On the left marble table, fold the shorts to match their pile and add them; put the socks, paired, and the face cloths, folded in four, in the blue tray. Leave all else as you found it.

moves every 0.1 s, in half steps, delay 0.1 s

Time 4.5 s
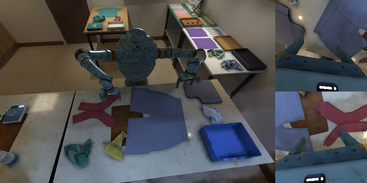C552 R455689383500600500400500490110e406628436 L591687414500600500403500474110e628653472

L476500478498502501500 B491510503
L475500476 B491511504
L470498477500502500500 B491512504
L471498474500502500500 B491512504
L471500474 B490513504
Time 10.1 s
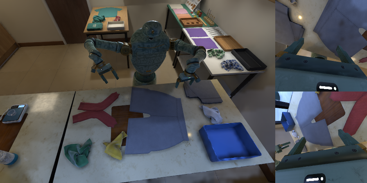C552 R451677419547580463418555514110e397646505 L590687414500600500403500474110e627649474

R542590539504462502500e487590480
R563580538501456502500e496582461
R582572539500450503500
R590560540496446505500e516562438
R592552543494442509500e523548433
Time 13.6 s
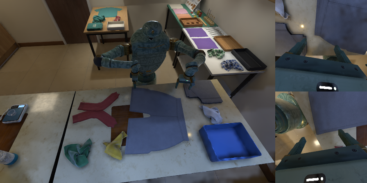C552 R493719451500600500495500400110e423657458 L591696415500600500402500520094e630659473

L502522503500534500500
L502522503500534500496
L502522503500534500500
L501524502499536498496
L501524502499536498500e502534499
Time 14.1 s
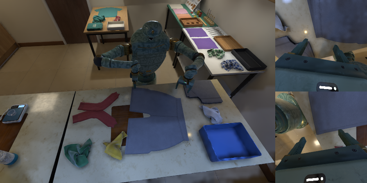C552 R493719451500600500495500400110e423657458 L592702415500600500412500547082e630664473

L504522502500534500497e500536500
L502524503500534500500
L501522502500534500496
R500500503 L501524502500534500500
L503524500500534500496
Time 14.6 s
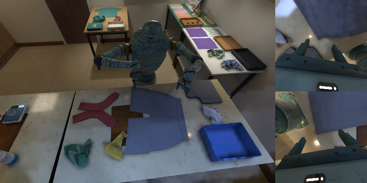C552 R493719451500600500495500400110e423657458 L592709415500600500434500575075e631674473

L502524503500536500500
L502522503500536500496
L502522503500534500500
L503522500499534498496
L503522500499534498500
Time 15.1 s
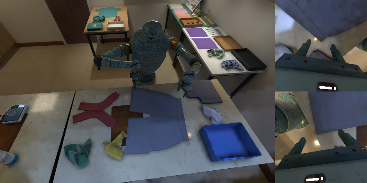C552 R493719451500600500495500400110e423657458 L593715416500600500459500591063e630680474

L502524503500534500497
L502524503500534500500
L502524503500534500496
L501520502500532500500
L503518500500528500500
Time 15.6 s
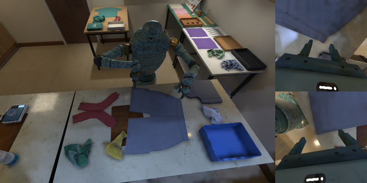C552 R493719451500600500495500400110e423657458 L594722416500600500493500600056e629688475

L503514500499522498500
L501510502500516500500
L500504503500508500500
hold
hold
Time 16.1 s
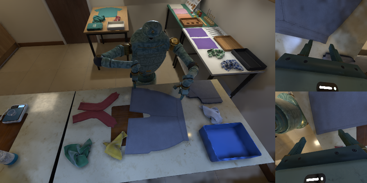C552 R493719451500600500495500400110e423657458 L594724416500600500505500600056e629691475

hold
R498514504500500500490 L500508503
R496532505500500500469 L502520506500500500497
R494548509 L503532510
R493556510500500497479 L503538510
R494556509 L503540510
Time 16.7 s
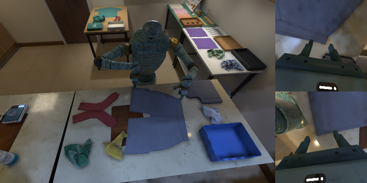C552 R493726452500600500495500400079e422660457 L594728417500600500505500600053e629694477

R495552506500500500494 L502538506
R498544504 L501534504
R500538503 L500532503
R500534503 L500530503
R500528503 L500528500
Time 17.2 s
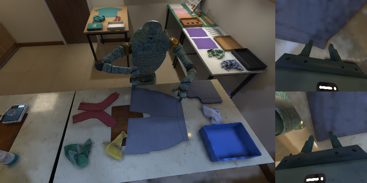C552 R492740454500600500495500400052e422670457 L595739418500600500505500600053e628702480

R501520502 L500522500
R500512500 L500514500
L500506503
L498502501500500500497
L500500500500500500509
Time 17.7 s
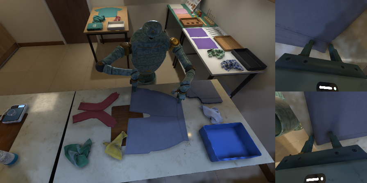C552 R492743454500600500495500400052e422672457 L595744419500600500505500600053e628704481

hold
hold
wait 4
L500502500
R498504501502500499492 L500504500500500500490
L500502500500500500490
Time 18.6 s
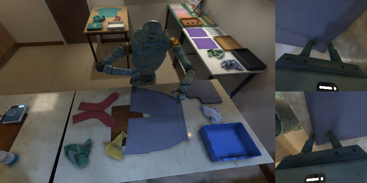C552 R492743454500600500495500400052e422672457 L595744419500600500505500600052e628705481

hold
R500504503
R500504503503500500490 L500502500500500500492
R500504503503500500490
hold
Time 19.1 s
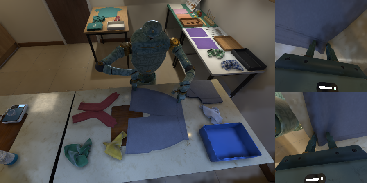C552 R492743453500600500495500400034e422672457 L595744418500600500505500600035e628705481

R500504503500500500493 L501500502500500500493
hold
R500504503503500500500
hold
R500504503503500500492 L500502500500500500491
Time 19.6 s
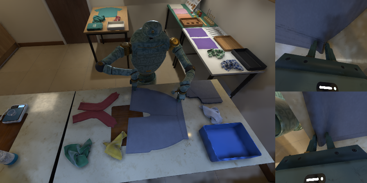C552 R492743453500600499495499400027e422672457 L595744418500600500505500600028e628705481

hold
hold
hold
R498504504502500499492 L500502500502500499492
hold
hold
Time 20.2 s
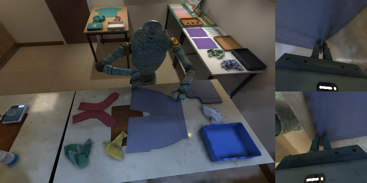C552 R492743454501600499495499400014e422672457 L595744418500600500505500600012e628705481

hold
R500504503501500502493 L501504502500500500495
hold
hold
hold
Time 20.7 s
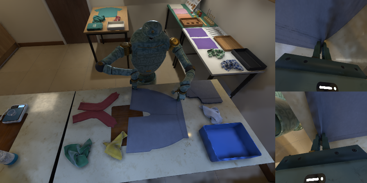C552 R492743454500600499495499400008e422672457 L595744418499600500505500600008e628705481

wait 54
R498496501 L500498500
R499484498 L500490500
R498468494 L502478499
R498456491 L500470497
R499452488 L499464496499500498495
R498450484 L500464493
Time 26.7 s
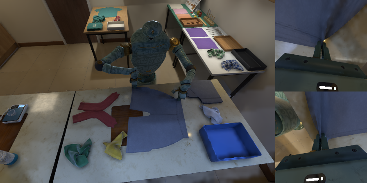C552 R492736452501600500495500400004e421667457 L595739418500600500505500600005e628700479

R500448480 L501466492
R500450477 L501470492
R500450473 L499472488
R497452470 L498474487
R496452465 L499476486
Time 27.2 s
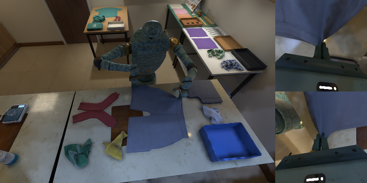C552 R491723446501600500495500400004e421660458 L594731415500600500505500600003e628694476

R497454462500500500495 L501476484
R498456461 L501478484
R498460461 L498480484
R497464460500502503500 L499482486
R498466457 L499482486
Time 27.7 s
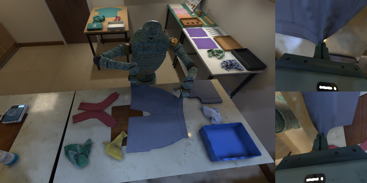C552 R491711435501600501495501400003e423654458 L594725410500600500505500600003e625690472

R499468456 L500484487
R498470454 L499484488
R497472452 L499484488
R499474451 L500486490
R500478453 L500488490
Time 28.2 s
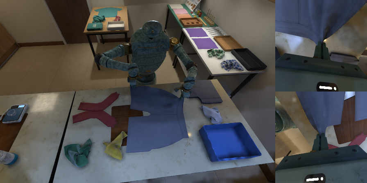C552 R490703423500600501495501400003e428651455 L594721407500600500505500600003e622686470

R498482457 L500490490
R496486465 L500492493
R498492477 L500494497
R500496490 L500496500
R500498497
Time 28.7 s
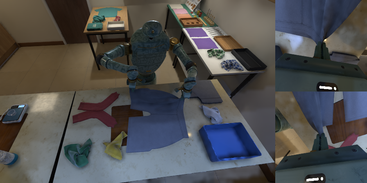C552 R490700413500600501495501400003e431651454 L594719405500600500505500600003e620685469

R500498500
hold
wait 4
B501500500
B503499500
B505499500
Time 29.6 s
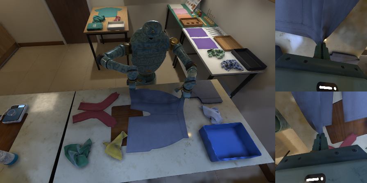C552 R490700413500600500495500400003e431651453 L594719404500600500505500600003e620685469

B506499500
B507499500
B509498500
B511498500
B512497500
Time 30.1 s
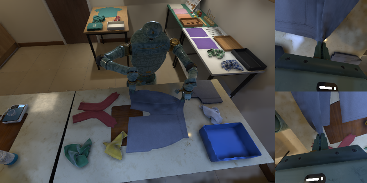C552 R490700409500600500495500400003e431651450 L594719401500600500505500600003e620685465

B514497500
B515497501
B516497500
B516496500
B517496500
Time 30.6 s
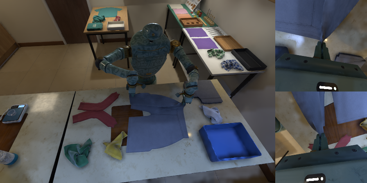C552 R489700401500600500495500400003e431651442 L594719392500600500505500600003e620685458

B518496501
B519497500
B519496500
B519496500
B519496500
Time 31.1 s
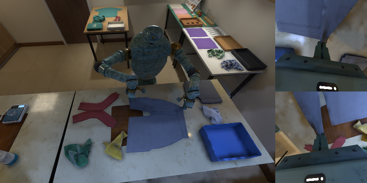C552 R489700389500600500495500400003e430651430 L593719381500600500505500600003e619685446

B519496500
B519496501
B519496501
B518496500
B518497500
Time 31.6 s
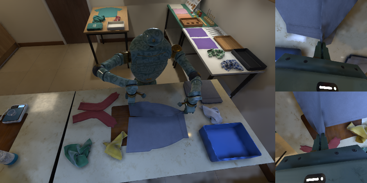C552 R489700380500600500495500400003e430651421 L593719372500600500505500600003e619685438

B517497500
B516497500
B514497500
B513497500
B512497500
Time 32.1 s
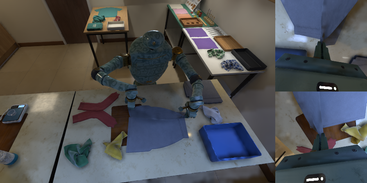C552 R489700371500600500495501400003e430651412 L593719363500600500505500600003e619685429

B511498500
B509498500
B508498500
B506499500
B504499500
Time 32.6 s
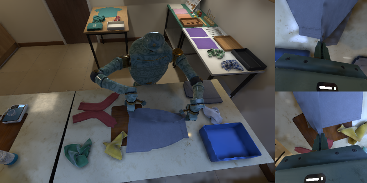C552 R489700366500600500495500400003e430651406 L593719358500600500505500600003e619685422

B502500500
hold
hold
hold
hold
R500502493 L500500500
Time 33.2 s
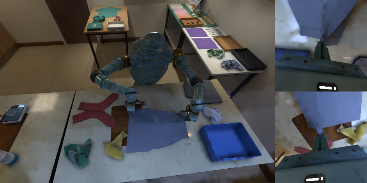C552 R489700365500600500495500400003e430651406 L593719358500600500505500600003e619685422

R498504481497500500500 L500500497
R497510470496500501500 L500504493497500500500
R498514461496500501500 L498504491
R498516454494500499500 L500508490497500500500
R497520450493500500500 L499508488496500501500
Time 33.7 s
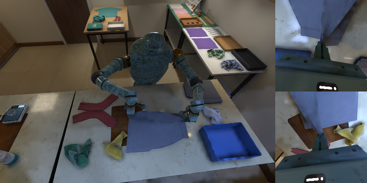C552 R488702359500600499495499400003e432653404 L593720356500600499505501600003e618685421

R496522451491500502500 L498510487
R496524451491500502500 L498510487496500501500
R496526451493500500500 L499512488
R497526452493500500500 L499512488497500500500
R498526454492500499500 L498512487496500498500
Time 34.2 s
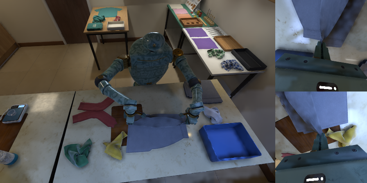C552 R487709344499600493495493400003e439659399 L593724352500600496505504600003e614687421

R496528455492500499500 L498512487494502499500
R498528457493498500500 L500514487
R498528457491500502500 L500514487496500501500
R497530460491500502500 L498514487
R497532460490500500500 L498514487496500501500
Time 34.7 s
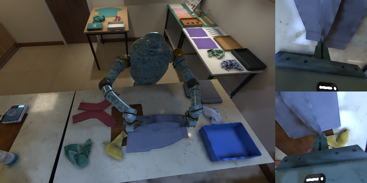C552 R486717332499599487495487401003e445666397 L592728348500600493505507600003e611689420

R498534461490500500500 L499516486494500499500
R497534462491500502500 L499518486
R497536462491500502500 L499518486496500501500
R497540462490500500500 L499518486496500501500
R496540465490500500500 L500522487494500499500
